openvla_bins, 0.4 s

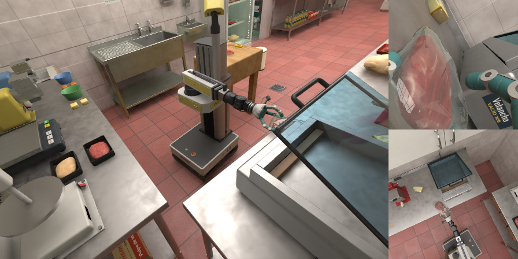R 454 -56 973, 73 43 -54, -63 11 -77, 94, tips 0 -71 146, 21 12 143, -58 38 146. Camera 704, -11 -75 -66

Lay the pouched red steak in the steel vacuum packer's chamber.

109 117 144 129 130 128 141 128 128 128 128 128 128 128 128 128
